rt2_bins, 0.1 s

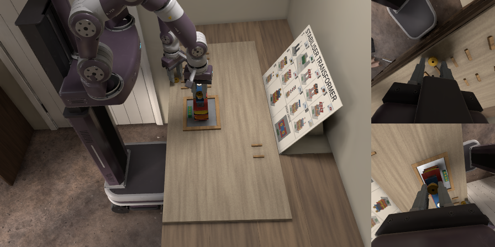R 386 -154 169, 0 1 -100, -99 14 1, 26. L 276 76 50, -1 0 -100, 71 71 0, 40. Base. Camera 411 -958 1007, -7 62 -78, 100 1 -9

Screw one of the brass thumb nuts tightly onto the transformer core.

0 128 128 128 127 128 89 255 128 128 124 128 128 128 147 128 128 128
